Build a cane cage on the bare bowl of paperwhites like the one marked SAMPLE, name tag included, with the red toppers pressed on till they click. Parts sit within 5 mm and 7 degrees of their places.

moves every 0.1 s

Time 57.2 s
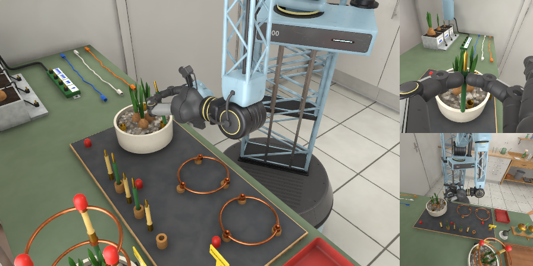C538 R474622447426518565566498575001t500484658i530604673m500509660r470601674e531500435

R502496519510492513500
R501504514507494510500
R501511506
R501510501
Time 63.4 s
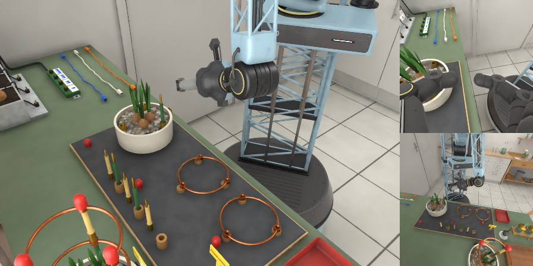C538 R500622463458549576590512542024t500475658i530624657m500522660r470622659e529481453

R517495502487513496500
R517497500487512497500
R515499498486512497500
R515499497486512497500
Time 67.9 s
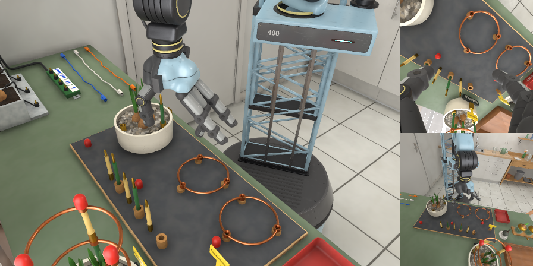C538 R486618404504600499594496466100t500432676i530624657m500556678r470621660e519468483

R463511465499491500500t500509500m500488500
R467510468499492500500t500509500m500489500
R470509470499493500500t500509500m500489500
R473508474499494500500t500509500m500489500
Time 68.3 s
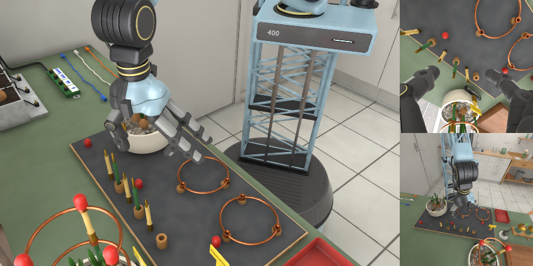C538 R472622391505600499597495478078t500441676i530624657m500543679r470621660e507481475

R476509477499495500500t500510500m500488500
R482511482499496500500t500509500m500488500
R487514486499497500500t500510500m500488500
R493515492t500511500m500494500
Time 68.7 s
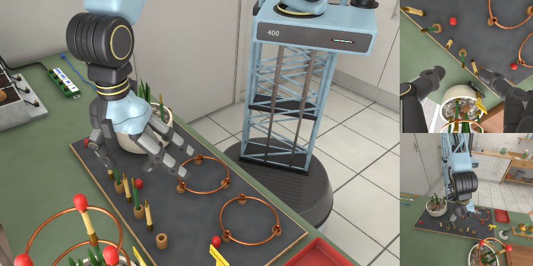C538 R465627383506600499598494483054t500452676i530624657m500529679r470621660e501490470

R497514497500498501500t500512500m500495500
R499508499t500512500
Rt500512500
Rt500512500
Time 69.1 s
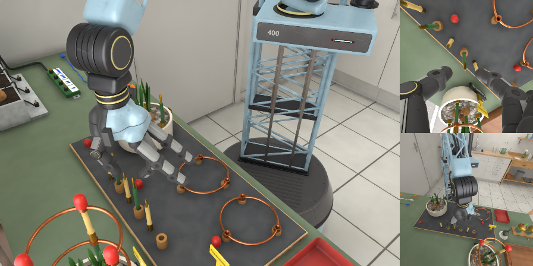C538 R464630383505600499599495485038t500464676i530624657m500526678r470621660e500493468

R500500501t500510497i500498502m500484494r500502498
R500502500t500502500i500500499m500497500r500504496
R500514499t500502500m500496500r500504496
R499527499t500503501m500500503
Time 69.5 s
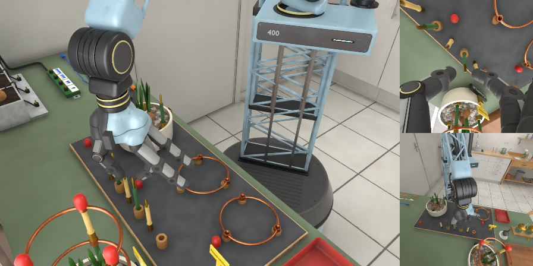C538 R464634383505600499599495484026t500470676i530621661m500520678r470620661e499494467

R499532499m500497501
R500528500t500505500m500496500
R501519500499500500500t500505500m500494500
R501512500t500505500m500495500
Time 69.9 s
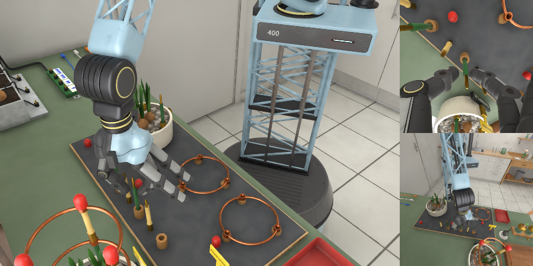C538 R464644382506600499599494484016t500476676i530619662m500515678r470620661e496501464

R500505500t500505500m500495500
Rt500505500m500494500
Rt500505500m500494500
Rt500505500
Rt500506498i500504496m500490496r500503497
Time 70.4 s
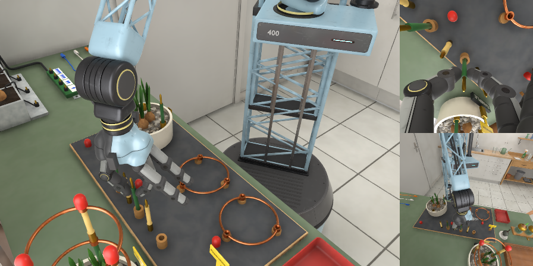C538 R464645382505600498599494484006t500481676i530619662m500510679r470620661e496501464

Rt500512494i500501499m500480489r500500499
Rt500518491i500497502m500471483r500496503
Ri500495504r500494505
R500499500t500519492i500494504r500495504
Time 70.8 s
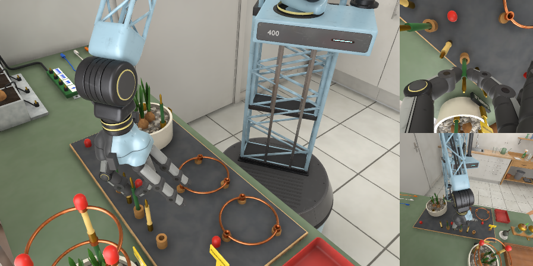C538 R464645382506600498599494484003t500482675i530612668m500508678r470612667e496501464

R500493500i500497502m500472485r500496502
R500486500i500498501r500497502
R500478500500502500500
R499474502500504500500i500502499r500494503
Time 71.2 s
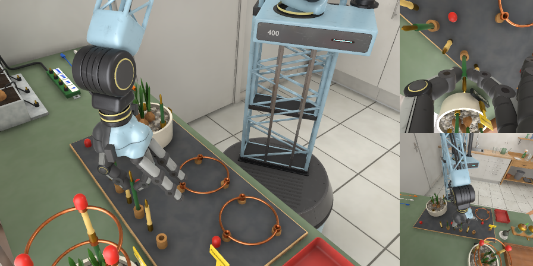C538 R464638382505600498598494483003t500482675i530604673m500508678r470609669e497498465

R496470511500507500500r500496503
R494471523500511500500
R490476535500515500500r500496502
R489482541501517499500r500501499
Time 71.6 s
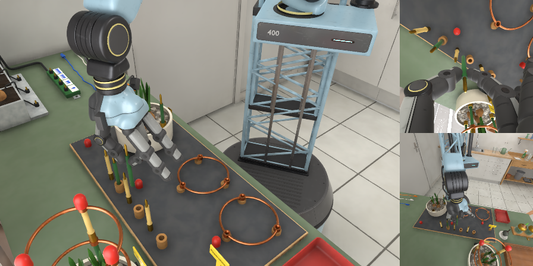C538 R461627393505600497594495465003t500482675i530607671m500508678r470603673e501488473

R488485543501518499500
R489486541501518500500
R489487540500518500500
R489488539500518499500
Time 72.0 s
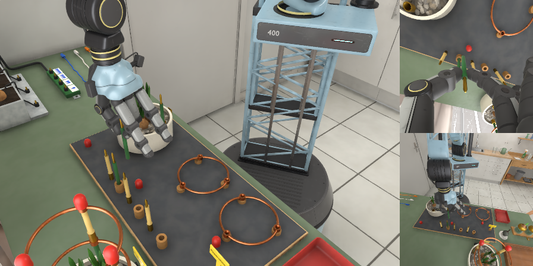C538 R456622411504600496581494442003t500482675i530607671m500508678r470602674e504479483

R489488539501518499500
R489488538501518500500
R490489538501518500500
R489490541500518499500
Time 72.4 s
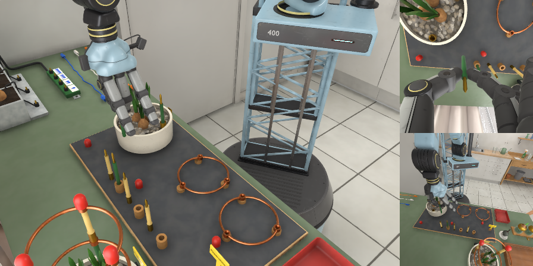C538 R451617427504600496563494422003t500482675i530607671m500508678r470602674e508472492

R488491540500517499500
R489493538501515500500
R491497534501513500500
R492502531501511500500
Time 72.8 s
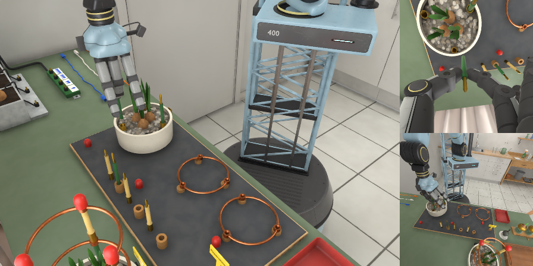C538 R446615442503600495544494411003t500482675i530607671m500508678r470602674e510468499

R493508524500508500500
R495513517500506500500
R498515509501505500500
R499514503501503500500
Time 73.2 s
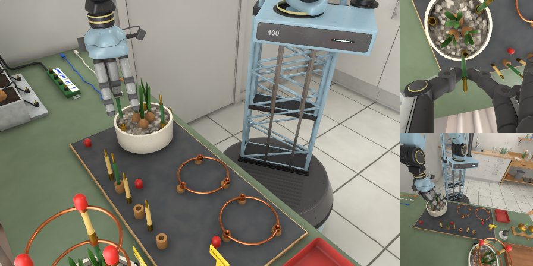C538 R444620449503600495536494407003t500482675i530607671m500508678r470602674e508469501

R501509500
hold
R500499500
hold
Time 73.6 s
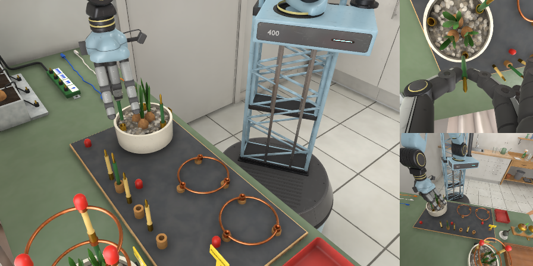C538 R444622449503600495536495407003t500482675i530607671m500508678r470602674e507470500

hold
R500500500500501500500
R501501499499501500500
R501504496
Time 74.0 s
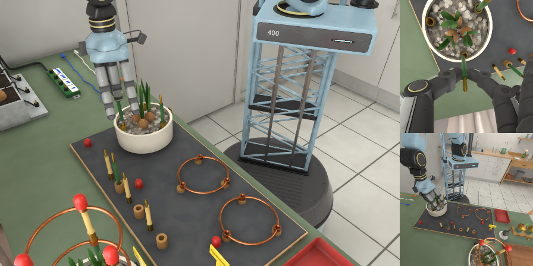C538 R445622448503600495535494407003t500482675i530607671m500508678r470602674e507470500

R501505496499500501500
R501506497
R501506500
R500508501
